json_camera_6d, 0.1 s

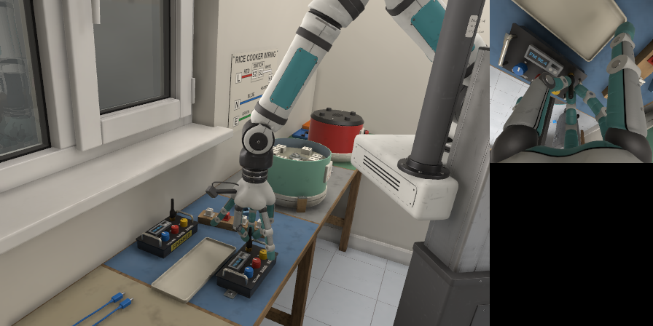R 13 174 929, -6 93 37, 69 -23 69, 12, tips 0 -14 146, 96 -32 143, 9 10 146, -9 11 146, -91 -30 145. Base. Camera 579, 7 -93 -37
{"arm": {"position": [0.013, 0.174, 0.929], "rotation": [-0.726, -0.297, 0.621, 0.685, -0.229, 0.692], "gripper": 0.012, "thumb": [0.000, -0.014, 0.146], "index": [0.096, -0.032, 0.143], "middle": [0.009, 0.010, 0.146], "ring": [-0.009, 0.011, 0.146], "little": [-0.091, -0.030, 0.145]}, "base": [0.000, 0.000, 0.000]}

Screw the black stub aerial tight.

{"arm": {"position": [0.013, 0.174, 0.929], "rotation": [-0.950, -0.170, 0.262, 0.306, -0.336, 0.891], "gripper": 0.013, "thumb": [0.000, -0.015, 0.147], "index": [0.101, -0.033, 0.139], "middle": [0.009, 0.011, 0.146], "ring": [-0.009, 0.012, 0.147], "little": [-0.104, -0.034, 0.137]}, "base": [0.000, 0.000, 0.000]}
